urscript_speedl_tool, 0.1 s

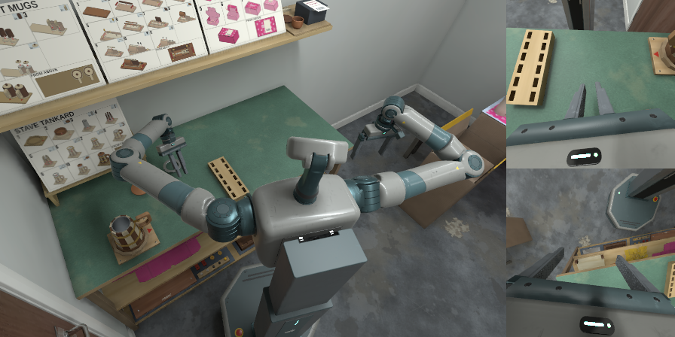R 558 932 849, 0 100 0, -97 0 -24, 128. L -281 1134 862, 31 83 -47, -73 -10 -67, 24. Base. Camera 1226, 4 78 62, 100 -6 0

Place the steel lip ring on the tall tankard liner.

speedl(in_tool([0.003, 0.000, 0.000, 0.00, 0.00, 0.00]), a=5) # right
rq_move(0) # right
speedl(in_tool([0.003, 0.004, 0.000, 0.00, 0.00, 0.00]), a=5) # left
rq_move(208) # left
set_base([0.024, -0.090, 0.00])
